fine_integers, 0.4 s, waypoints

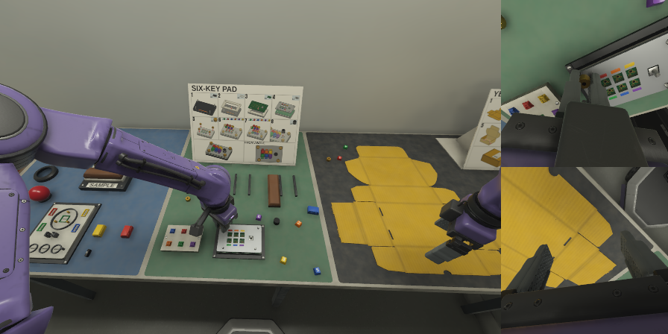R 336 -440 153, 0 0 -100, -77 64 0, 94. L 417 94 40, 0 0 -100, -62 -79 -1, 15. Base. Camera 128 2 636, 66 1 -75, 2 -100 0
33582,-44003,15283,13338,-28429,-53,9400,41652,9433,3959,-29653,10229,-22,1512,0,0,0

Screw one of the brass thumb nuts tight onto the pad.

33592,-44014,15271,13337,-28423,-49,9400,41678,9430,3851,-19244,24775,-27,966,0,0,-1
